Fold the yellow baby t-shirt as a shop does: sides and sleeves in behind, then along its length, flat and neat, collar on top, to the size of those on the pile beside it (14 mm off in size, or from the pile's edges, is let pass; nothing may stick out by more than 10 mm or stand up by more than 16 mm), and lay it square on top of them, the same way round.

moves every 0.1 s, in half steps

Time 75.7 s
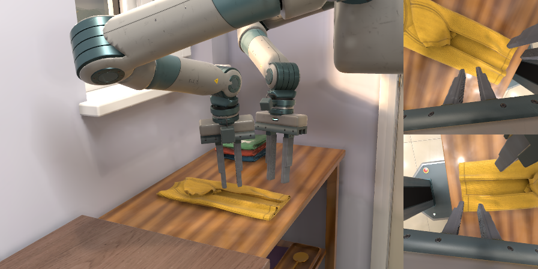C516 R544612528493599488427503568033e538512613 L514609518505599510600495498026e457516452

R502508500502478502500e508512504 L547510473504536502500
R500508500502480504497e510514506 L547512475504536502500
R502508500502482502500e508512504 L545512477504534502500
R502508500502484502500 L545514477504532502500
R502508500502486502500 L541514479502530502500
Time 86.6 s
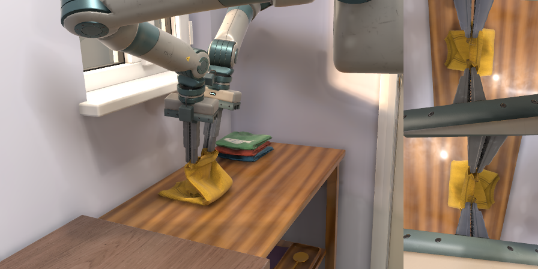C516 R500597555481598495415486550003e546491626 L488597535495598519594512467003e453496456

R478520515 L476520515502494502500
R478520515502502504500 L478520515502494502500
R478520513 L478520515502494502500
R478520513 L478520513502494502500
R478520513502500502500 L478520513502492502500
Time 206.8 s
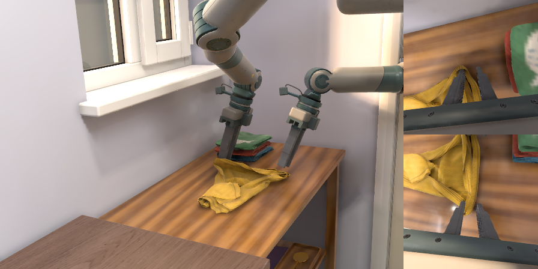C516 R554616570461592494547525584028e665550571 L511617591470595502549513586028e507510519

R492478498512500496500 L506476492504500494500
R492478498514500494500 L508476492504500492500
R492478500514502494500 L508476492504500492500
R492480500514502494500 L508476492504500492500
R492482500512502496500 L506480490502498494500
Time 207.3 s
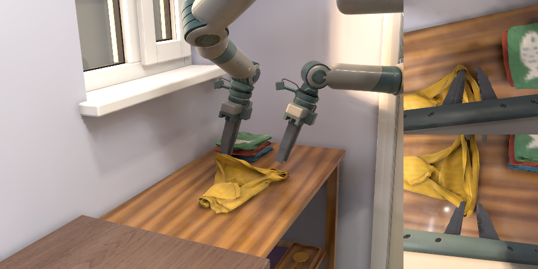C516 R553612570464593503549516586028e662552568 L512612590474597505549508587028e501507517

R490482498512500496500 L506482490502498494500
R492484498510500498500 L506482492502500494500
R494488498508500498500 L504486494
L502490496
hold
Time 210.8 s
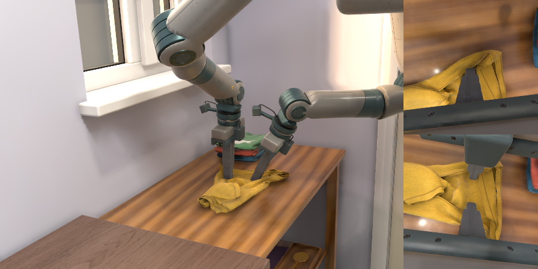C516 R532624562463588530549491587000e642561551 L513625571496599512549491587000e487515496

R500502498 L500502498
hold
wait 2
R502502502 L502500502
R504500506500500500510 L504500504500500500510
R506500508500500500509 L506498508500500500509
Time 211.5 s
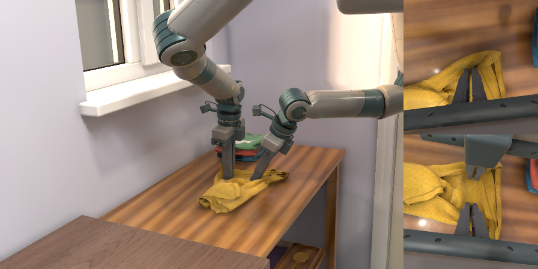C516 R532624562463588530549491587009e642561551 L514625572496599512549491587010e487515496

R508500510500500500510 L508498508500500500510
R510500510 L508498510
R510500510500500500509 L508498510500500500515
R510502510 L508500510
R510502510500500500509 L508500510500500500508
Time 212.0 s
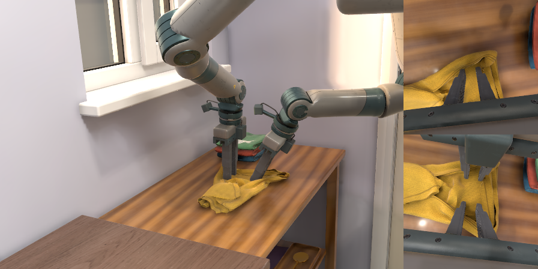C516 R533624564462588530549492587024e643561553 L515625574496599511549492587025e489515498

R510502512498500500500 L508500510498500500500
R510502512498500500508 L508500508498500502508
R508502512496500500500 L508500508496500502500
R508502510498500502508 L508500508498500502508
R508502512 L508500510
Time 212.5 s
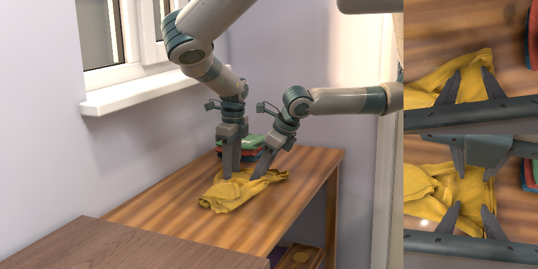C516 R535624567461588528549494587050e645560556 L516625576495599509549494587049e492515502

R510502510498500500508 L506500510498500502509
R510502510 L508500510
R510502510498500500508 L508500510498500500508
R508502512 L508500510
R510502512500500500509 L506500508500500500508
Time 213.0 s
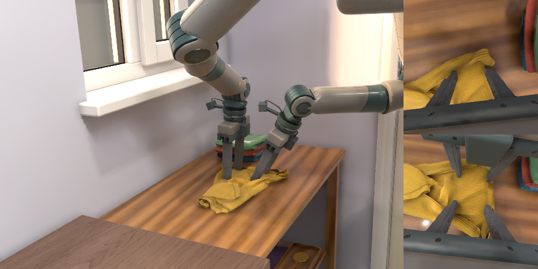C516 R536624569460588526549496587066e647559558 L517625579495600508549496587066e494515505

R508502512 L508500508
R508502510500500500508 L506500508500500502508
R508502510 L508500510
R510502510500500500508 L508500510500500500509
R510502512 L508500510
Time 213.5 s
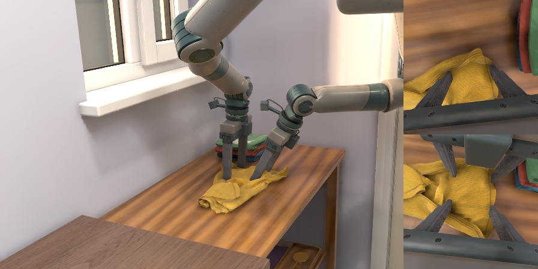C516 R537624571460588525549498587091e649558560 L519625581494600507549497587091e497515507

R510502510502500498508 L506500510500500500508
R508500512 L506500510
R508502510502500498509 L508500510500500500508
R508502512 L506500510
R508502510500500500508 L506500508502500500508
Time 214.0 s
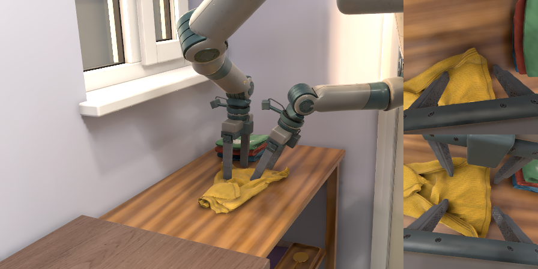C516 R539624574460588525549498587116e650558562 L520625583494600506549498587116e500515509

R508502508 L504498506502500500500
hold
hold
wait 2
L500488498500500500500
L500478498500500500496
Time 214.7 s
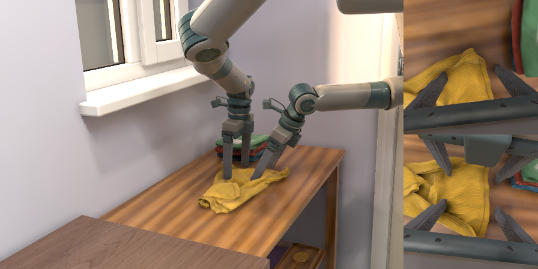C516 R539624574459588524549499587116e651557563 L520624584494600506549498587116e500515510

L500468496498502502500
L500466494498504502493
L498466492498504502500
L498468492498504502497
L496468492498506500500e484488496
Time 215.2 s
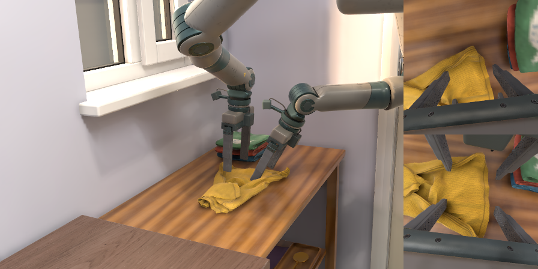C516 R539624574459588524549499587116e651557563 L520619583492600505551499586105e497511510

L496472492498506500495
L494474488498508500500
L494474484498510500493
L493474476498514500500
L491476468498518500491
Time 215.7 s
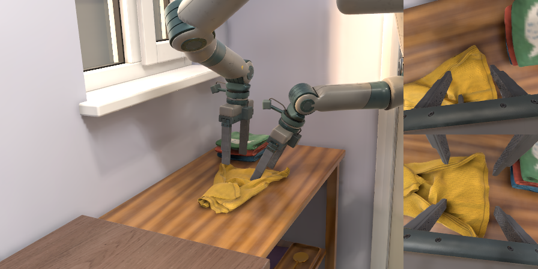C516 R539624574459588524549499587116e651557563 L519613581493600504556501583093e493508508

L487476458498522500500
L485476454496526498491
L481478447496528498500
L484480444496530498491
L482480439496532498500
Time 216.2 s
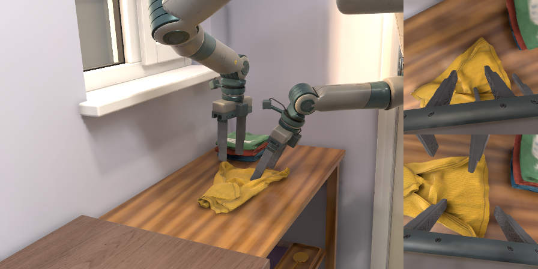C516 R539624574459588524549498587116e651557563 L516609573494600504569502573066e484504502

L484480438496534498492
L484482440496536498500
L486486442496536498494
L488488444496534498500
L489490448496532498495
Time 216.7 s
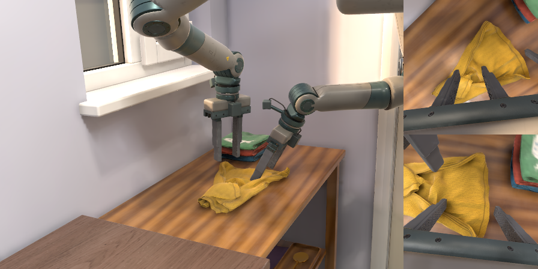C516 R539624574459588524549498587116e651557563 L513605561496600503584502554052e475498495

L491494452496532498500
L495496458498532498497
L497500462498532498500
L501502464498532498496
L503506462498534500500
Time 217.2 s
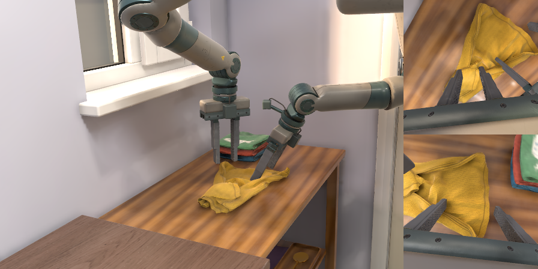C516 R539624574459588524549498587116e651557563 L511605551498600502595502530040e471495490

L505508462498536500497
L507510460498538500500
L509512462498538498497
L509514462498538498500
L509516464498536498497
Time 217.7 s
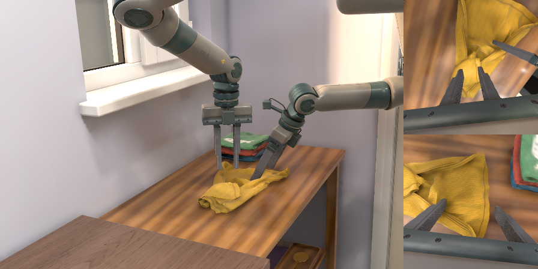C516 R539624574459588524549498587116e651557563 L512607545498600501600501507034e469494487

L509518466498534498500
L509518466498532500500
L511520470498530500500
L511520472500528500500
L509520478500524498500
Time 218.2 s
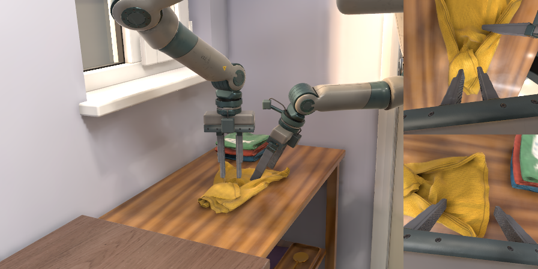C516 R539624574459588524549498587116e651557563 L514611538499600500598501481031e469494486

L507520482500520498497
L504520488500516500500
L502520492500512500500
L502520496500508500500
L500520496500506500500
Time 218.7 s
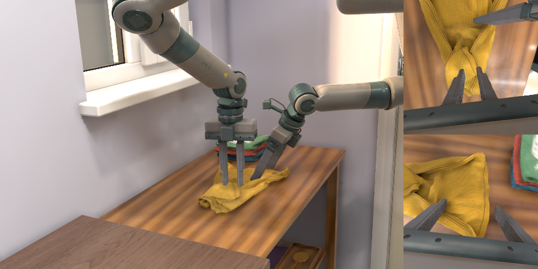C516 R539624574459588524549498587116e651557563 L515615535500600500595500470028e470496486

L502520498
L500522498500504500500
L502524500
L502524498
L502526500
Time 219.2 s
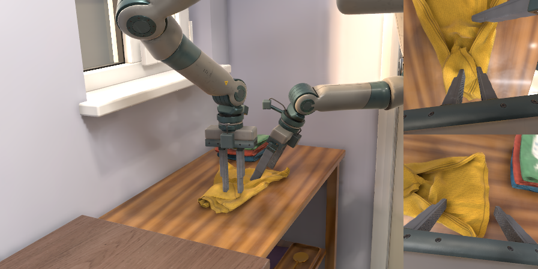C516 R539624574459588524549498587116e651557563 L515621535500600500595500468028e471499487

L500524498
L502518498500502500500
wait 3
L500500498
hold
L500500496
L498500494
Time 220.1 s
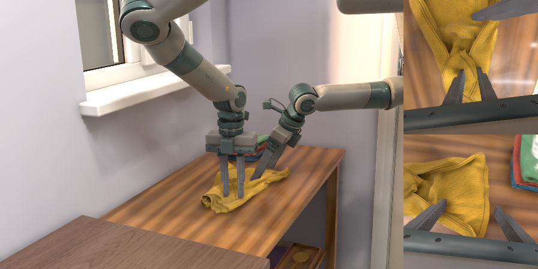C516 R539624574459588524549498587116e651557563 L515624535500600500594500467029e473501487

L496500492
L496500490
L494500488
L494500486
L494500486
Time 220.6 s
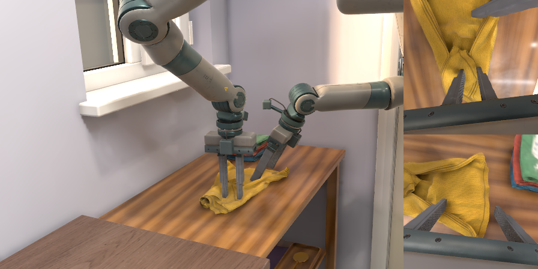C516 R539624574459588524549498587116e651557563 L514624534500600500594500467028e472501486

L494500486
L492500486
L492500486
L494500486
L496500488
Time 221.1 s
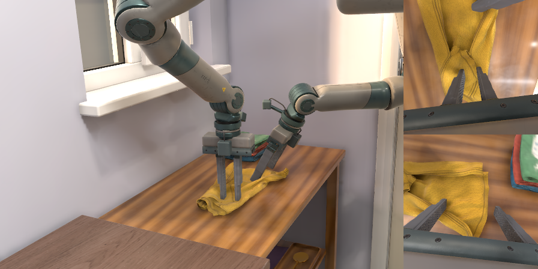C516 R539624574459588524549498587116e651557563 L513624532500600500594500467028e471500484

L496500490
hold
L498500494
hold
hold
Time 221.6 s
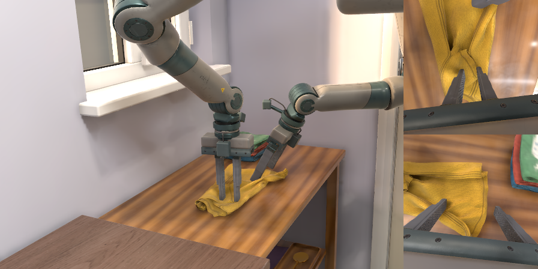C516 R539624574459588524549498587116e651557563 L512624530500600500594500467028e470500483

hold
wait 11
L498500500500500500496
L496500500
L494498502500500500496
L494498502
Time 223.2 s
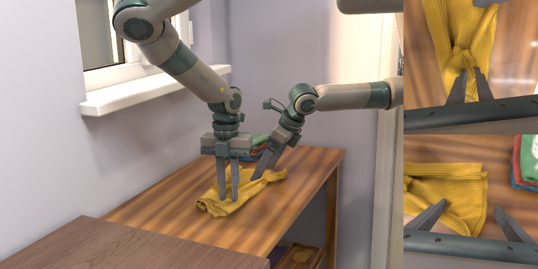C516 R539624574459588524549498587116e651557563 L512624531500600500594500467021e470500483

L494500500500500500496
L496500500
L496500500500500500496
L496500500
L496500500500500502497
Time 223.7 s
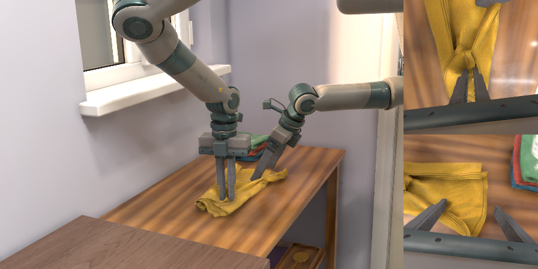C516 R539624574459588524549498587116e651557563 L511624531500600500594499467013e470500483

L494500502
L494500502500500500497
hold
L498500500500500500504
L500498498
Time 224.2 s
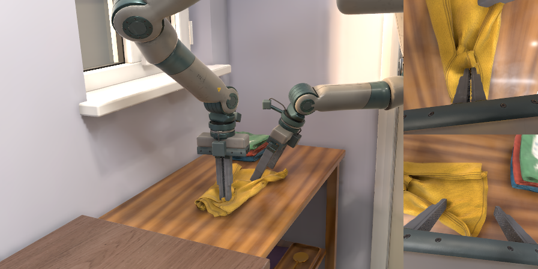C516 R539624574459588524549498587116e651557563 L509624531500600500594499467007e470499483

L500498498500500500495
hold
hold
L502500498
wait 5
L500496498
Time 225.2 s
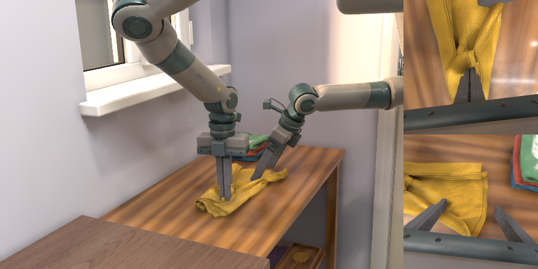C516 R539624574459588524549498587116e651557563 L509624531500600500594499467002e470499483

L500492500
L498486500
L498482500
L496478502502498502500
L496476502
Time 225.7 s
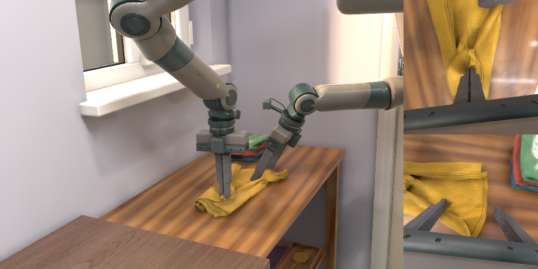C516 R539624574459588524549498587116e651557563 L509621532500600500594500467002e469498483

L496474502500498500500
L494472502500498500500
L492470504
L492468506500496500500
L490468506
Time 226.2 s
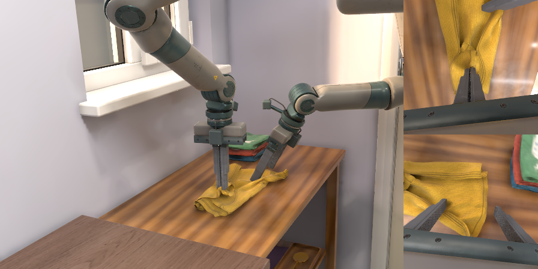C516 R539624574459588524549498587116e651557563 L507616533500600500595500469002e467493482

L488468508500496500500
L486466510500496500500
L484464512500494500500
L480462511500494502500
L476462513502492502500
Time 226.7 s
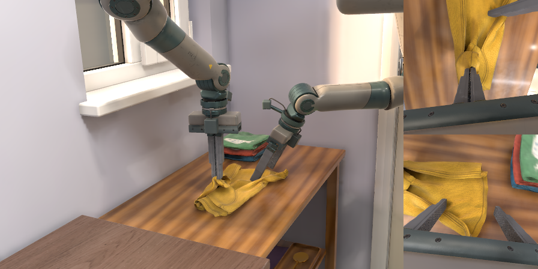C516 R539624574459588524549498587116e651557563 L504609535500600500596500472002e465488482

L472462515502492502500
L472464517502492502500
L472466517502492504500
L474470515502492504500
L476474513502492504500
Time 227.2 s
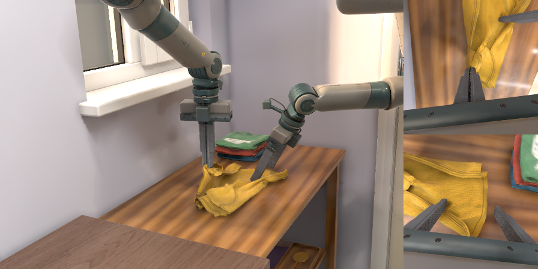C516 R539624574459588524549498587116e651557563 L498602538498600501597503477002e463483481

L478476513502494504500
L480478513502496504500
L482480511502496504500
L484482512502496504500
L484484510502496502500
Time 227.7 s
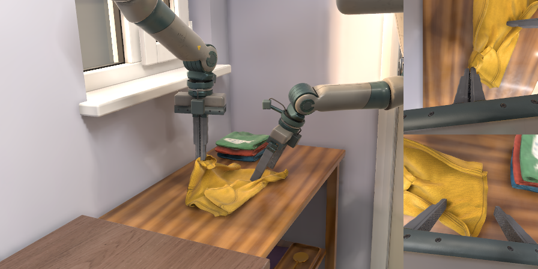C516 R539624574459588524549498587116e651557563 L494598541495600502598505481002e462479482

L486486508502496502500
L486488508502496502500
L490490506
L490490506502498504500
L492492504
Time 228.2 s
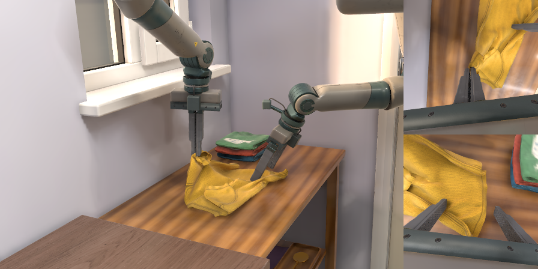C516 R539624574459588524549498587116e651557563 L491596543494600503598507483002e462478481

L494494504
L498496502502498502500
hold
hold
L500498498500500500500
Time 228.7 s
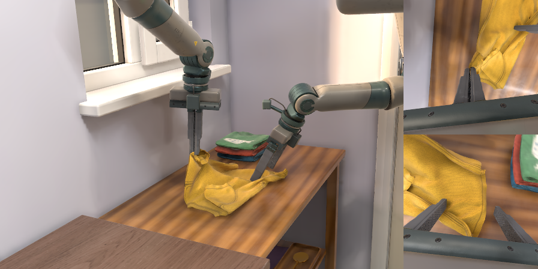C516 R539624574459588524549498587116e651557563 L490595544492600504598508484002e462477481

hold
hold
hold
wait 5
L500502500
L498506500
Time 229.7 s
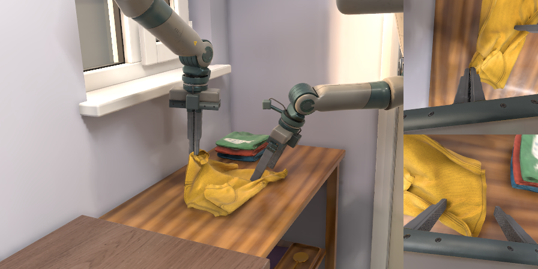C516 R539624574459588524549498587116e651557563 L490595544492600504598508484002e462477481

L496508502
L496510502502500502500
L494512502
L494514502
L494514502
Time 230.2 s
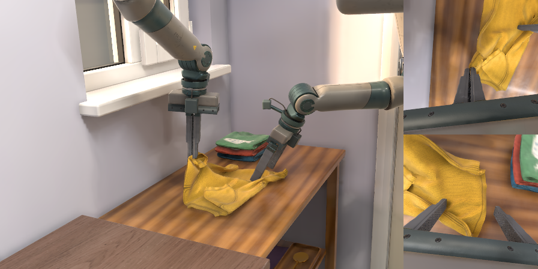C516 R539624574459588524549498587116e651557563 L489597544492600505598509484002e462479482

L496514502
L498514500
L498516500502500502500
L500516500
L502518498
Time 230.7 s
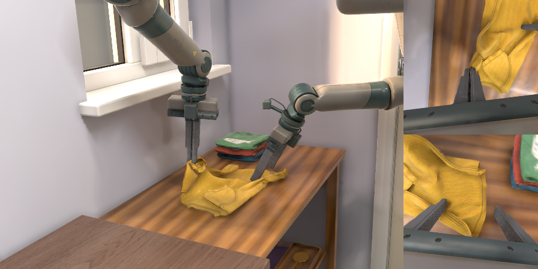C516 R539624574459588524549498587116e651557563 L488601545491599505598510484002e463482482

L502516498
L504516496
L510516492500502500500
L516516490498504500500
L520516487
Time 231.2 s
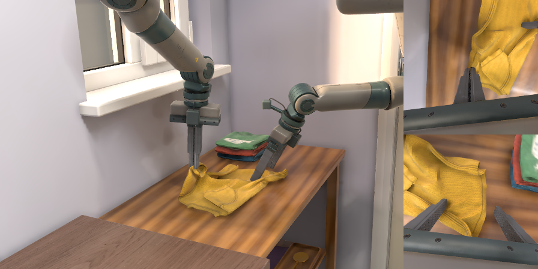C516 R539624574459588524549498587116e651557563 L489605544491599505598510483002e464484482

L524516485498506500500
L524516483498506498500
L526516483498506498500
L526518483498506498500
L526520485498506498500
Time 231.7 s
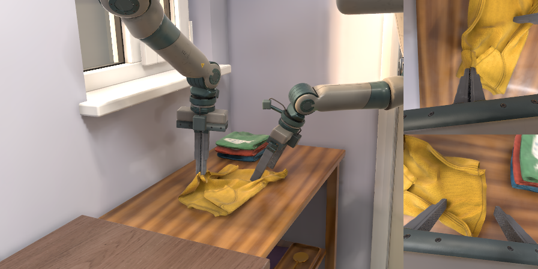C516 R539624574459588524549498587116e651557563 L494609541492600504597508479002e465487483

L524520485498506498500
L524520485498506498500
L522520485500506498500
L524520485500506498500
L522518485498506498500
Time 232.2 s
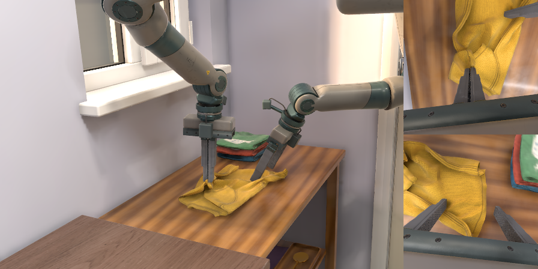C516 R539624574459588524549498587116e651557563 L499613538494600503596506474002e466491483

L522518485498506498500
L518516487498506496500
L518514487498506496500
L516512488
L516512488498504498500
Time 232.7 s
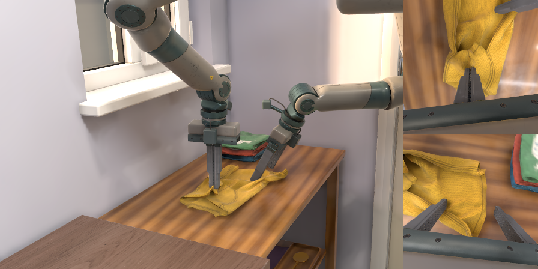C516 R539624574459588524549498587116e651557563 L503617535497600502595504471002e467493483

L516512490498504498500
L514510490498504498500
L512510490498504496500
L510508492
L510506492
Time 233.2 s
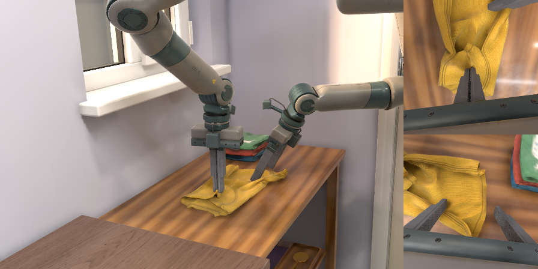C516 R539624574459588524549498587116e651557563 L505619534499600501595502468002e468495483

L510506494498502498500
L508504494
L506504494498502498500
L504502496
hold
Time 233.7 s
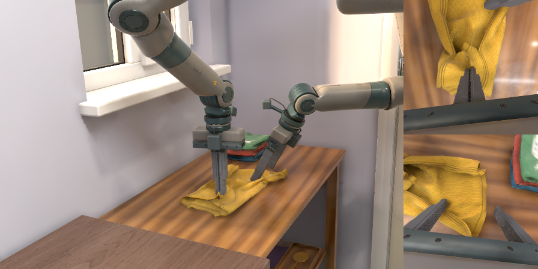C516 R539624574459588524549498587116e651557563 L507620533500600500594500467002e468496483

hold
hold
R502498500 L502498498502500500510
R502494500 L502498498502500500507
R502490500 L504498498
R502486500500500500497 L504498498500500500505
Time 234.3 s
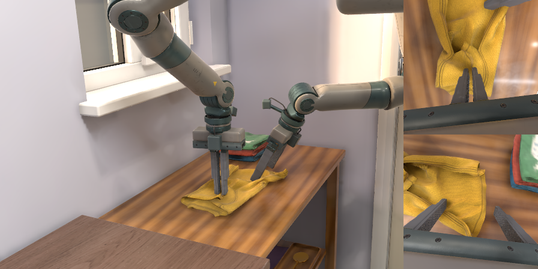C516 R539623574460588525549498587116e651557563 L507620533500600500594500467008e468496483

R502484498 L504498496
R502484498498500500500 L504498496500500500505
R502482498
R500482498498500500497 L502498496500500500503
R500480498498500500500 L502498498
